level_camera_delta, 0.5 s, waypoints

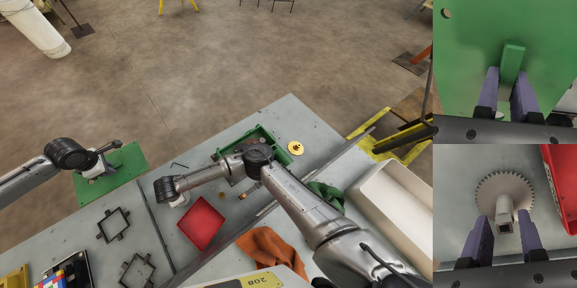R -169 677 68, 0 100 0, 54 0 -84, 32. L -427 559 153, 0 100 0, 54 0 -84, 18. Base. Camera 753, 0 90 43, 100 0 0

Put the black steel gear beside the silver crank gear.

R556437538500500500506 L499497501500500500483 B500500500
